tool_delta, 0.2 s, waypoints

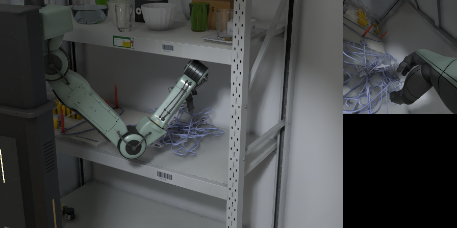R 59 702 2028, 12 93 34, -29 -29 91, 61, tips 19 16 149, 31 96 150, 9 96 150, -13 48 79. Base. Camera 901, 0 35 94, 100 1 0

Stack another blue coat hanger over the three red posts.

R500500500500500500506t500487501i495515501m498475485r500500500
